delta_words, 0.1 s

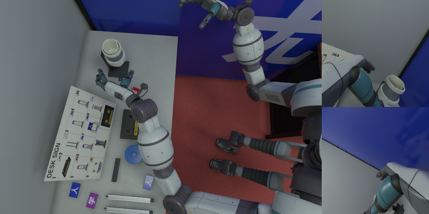R 137 728 587, -81 -13 -58, -58 -4 82, 119, tips 21 -14 152, 30 130 154, 6 130 155. L -212 832 350, -14 49 86, 99 16 7, 119, tips 21 14 152, 30 -130 153, 5 -130 155. Camera 1847, 0 98 22, 100 0 0

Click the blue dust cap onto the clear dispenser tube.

R right 0 tipaway 0 L right 15 down 20 near 49 tipaway 1 ccw 6 tipright 1t500500500i500500500m500500500
